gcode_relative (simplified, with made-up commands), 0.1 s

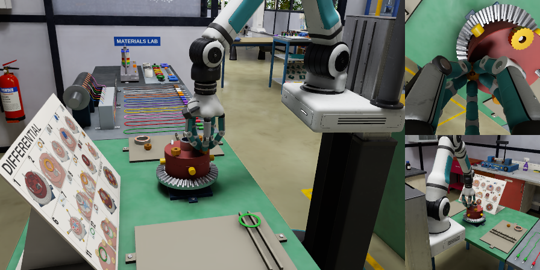R 486 233 145, 0 0 -100, 7 -100 0, 21, tips 0 -17 146, 15 -6 146, 11 13 146, -13 17 149, -17 -3 146. Base. Camera 565 1079 513, -8 -92 -37, -100 8 2

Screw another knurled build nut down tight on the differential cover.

G91 G1 X0.0 Y0.0 Z0.0 A-0.2 B0.2 C-10.8 S21.4
M100 (thumb) 0.0 -1.1 0.4
M100 (ring) 2.4 -2.8 -1.5
M100 (little) 0.9 -1.2 -0.8
